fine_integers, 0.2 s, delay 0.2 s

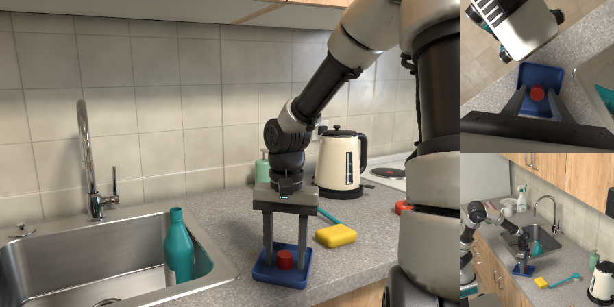R 407 -94 18, 0 0 -100, 68 73 0, 57. Camera -97 255 392, 89 -40 -22, -41 -91 -2
40680,-9415,1842,-11547,-29215,31,5650

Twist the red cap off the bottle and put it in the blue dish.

40751,-9429,7978,-11547,-29218,32,5650
